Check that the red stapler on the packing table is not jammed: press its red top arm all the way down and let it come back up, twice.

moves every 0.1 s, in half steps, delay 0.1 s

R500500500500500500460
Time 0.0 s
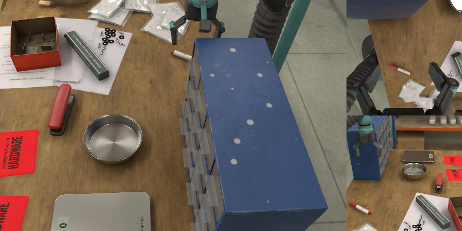C551 R526641423500600500400500493096e589633476

R484500499498498501460
R458500496500496503460
R428502493499494506500
R407504491499490508460
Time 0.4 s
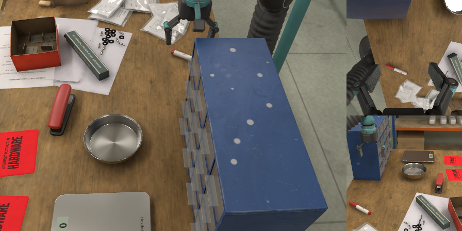C551 R517641422498600499400498491083e584633472

R397504491498488511460
R394508491498488511460
R396512489497490512460
R396514489498490511469
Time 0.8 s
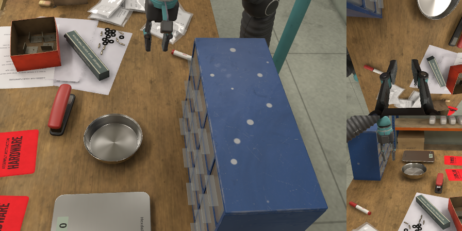C551 R495643420491600497402491482012e571635465

R396518489498490511500
R396522489498490511500
R397526491497490512500
R399530490497488512500
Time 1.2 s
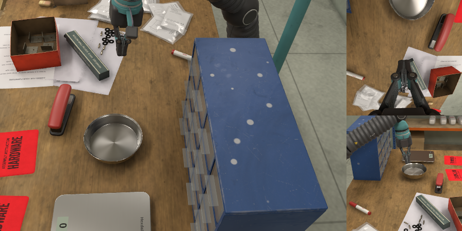C551 R473647418484599494405483475000e556640459

R401534490498490511500
R403538492498490511500
R497502500500500500500
hold
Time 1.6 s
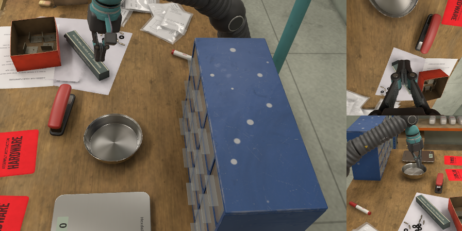C551 R464650417481598493406480472000e550642457

hold
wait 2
R500500500
R506498501
R511496502
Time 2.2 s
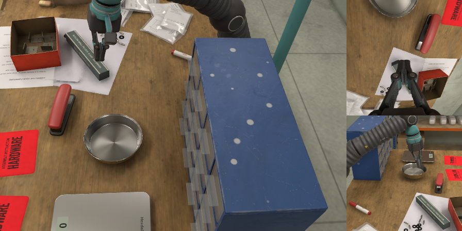C551 R465650417481598493406480472000e550642457

R516492501
hold
hold
R500500500
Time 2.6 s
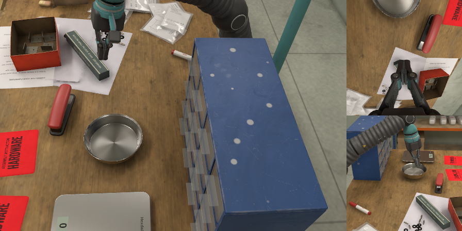C551 R467649417481598493406480472000e552641458

hold
R500500500
R492502499498500507500
R480506497495498514500
R470512497494496522500
R461518494491494529500
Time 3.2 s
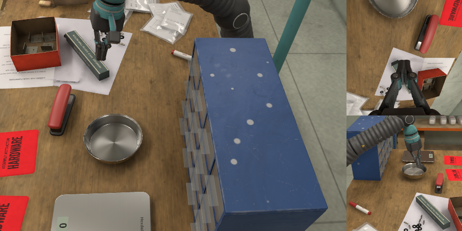C551 R463650417472596490409471471000e556640460

R458518493490494530500
R456522495488494531500
R456524495489496533500
R458526493489496533500
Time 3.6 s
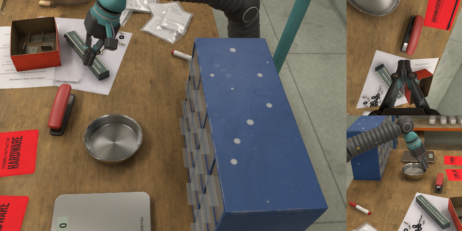C551 R454655415453586481419449471000e564637464

R457528492489494533500
R456528495489494533500
R463524497490496527500
R473520497493496520500
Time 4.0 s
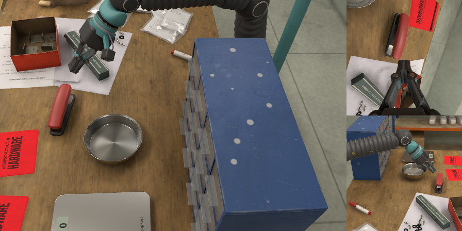C551 R446660414438574474431433472000e569635467

R485510496495498514500
hold
R500500500
hold
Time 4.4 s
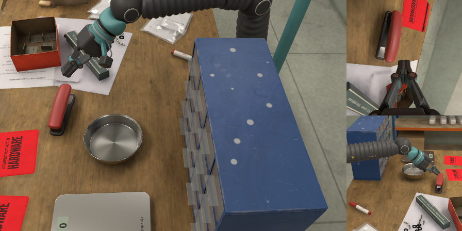C551 R443662414433568471437427474000e570635468

R500502500
R489514495
R477532489
R475546489
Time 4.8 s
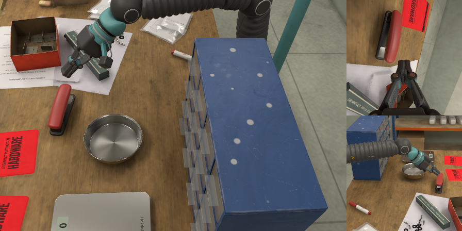C551 R441664413433568471437427474000e568636467

R485550493
R494548499
R497548502
R500542503
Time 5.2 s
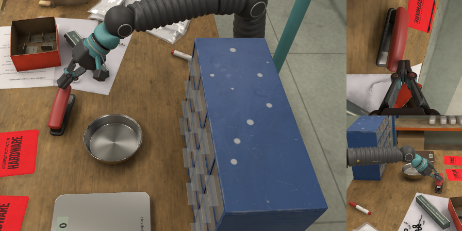C551 R438674412433568471437427474000e567636466

R501548504
R500550503
R498548501
R498542501
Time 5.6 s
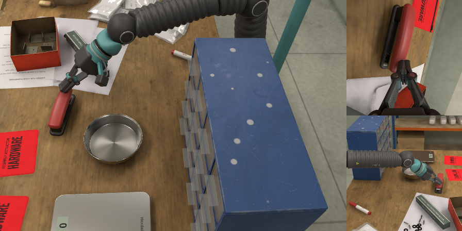C551 R439678413431566470439425475000e567635467

hold
hold
R499542498
R499546498
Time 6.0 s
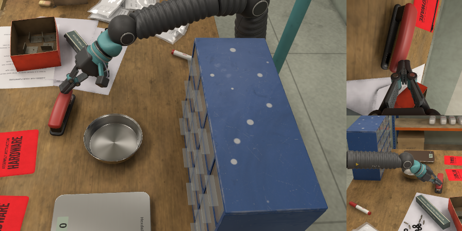C551 R439679413431565470439424476000e568636467

hold
hold
R498526497
R498504497
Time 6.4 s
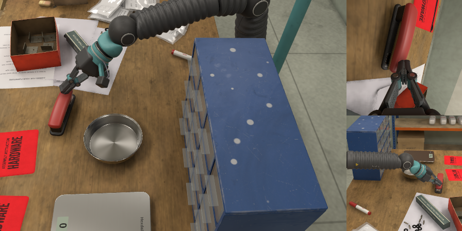C551 R439679413430565470440424476000e568636467

R498484494
R498472494
R499472496
R499474498
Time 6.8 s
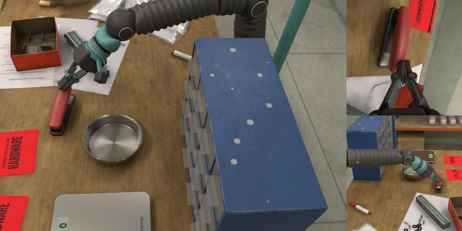C551 R438673412432568471437426474000e566636466

R500490500
R500512500
R500534503
R500544503
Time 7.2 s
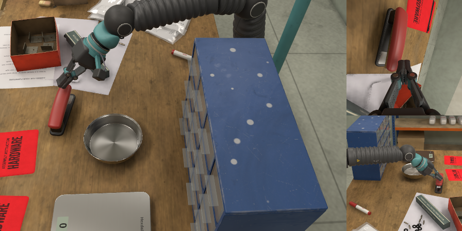C551 R438673412433568471437427474000e566636466

R501548504
R500556503
R500556503
R500554500
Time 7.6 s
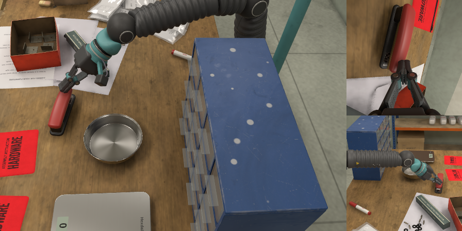C551 R439678413431566470439425475000e567635467

R500548500
hold
hold
R499526498
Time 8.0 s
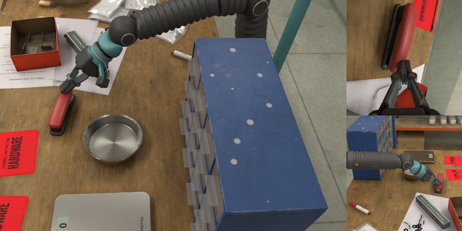C551 R439679413430565470440424476000e568635467

R499504496
R498480494
R498466494
R507446500
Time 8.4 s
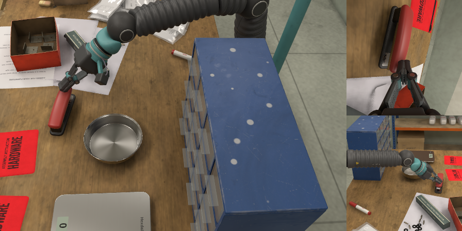C551 R438674412432568471438426474000e567636466

R516424505502500499540
R531418512502500499540
R542428517502500499540
R554438523500500500540
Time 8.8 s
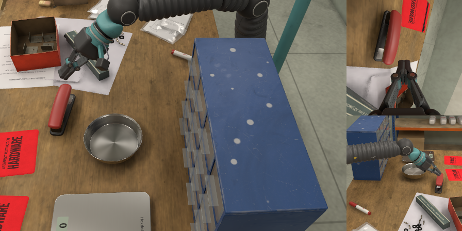C551 R443660413433568472437427473000e571635468

R558450525500500500540
R554464523500500500540
R542478517500500500540
R524490510500500500540
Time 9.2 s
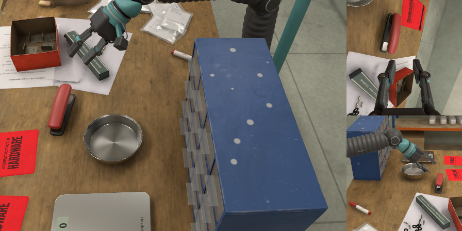C551 R455650419433568471437427474063e580633472

R508496504500500500533
hold
hold
hold
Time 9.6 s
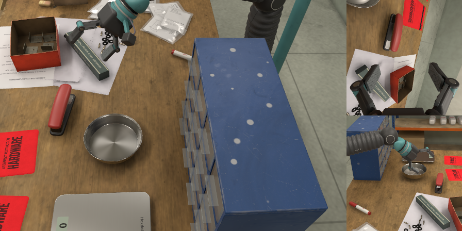C551 R456649419433568471437427474096e581633473

hold
hold
hold
hold
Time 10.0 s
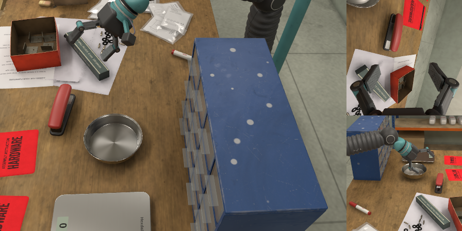C551 R456649419433568471437427474096e581633473

hold
hold
hold
hold
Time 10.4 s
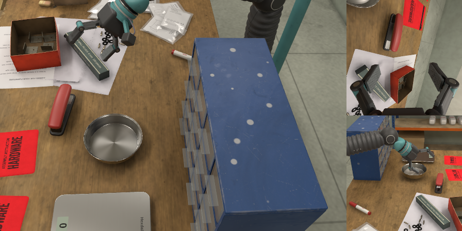C551 R456649419433568471437427474096e581633473

done
